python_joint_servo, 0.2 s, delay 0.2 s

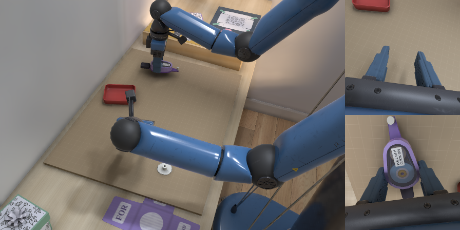R joints 21 25 78 0 -103 -19, 551 -401 871, 0 0 -100, 3 100 0, 56. L joints -8 24 75 50 -91 100, 568 -21 921, -3 -77 -64, -100 4 0, 48. Torso joints 708. Base. Camera 478 656 1629, 0 -72 -69, -99 -7 7
right.servo_j([0.374, 0.441, 1.355, -0.003, -1.797, -0.340])
right.gripper.move(0.056)
left.servo_j([-0.132, 0.412, 1.307, 0.868, -1.596, 1.749])
left.gripper.move(0.048)
torso.move(0.708)
base.move(0.000, 0.000, 0.000)

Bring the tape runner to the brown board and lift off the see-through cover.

right.servo_j([0.289, 0.410, 1.449, -0.003, -1.858, -0.492])
right.gripper.move(0.046)
